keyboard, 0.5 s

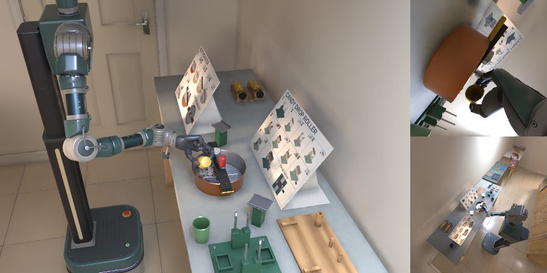R -4 928 1153, 47 11 -88, 88 -1 47, 37, tips 15 19 124, 24 72 125, 6 70 125, -10 43 56, -22 42 51. Base. Camera 1048, 0 58 82, 100 0 0

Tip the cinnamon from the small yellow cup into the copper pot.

> d2 r10 s10 i25 e6 l10 x15 thumb -1 0 -1
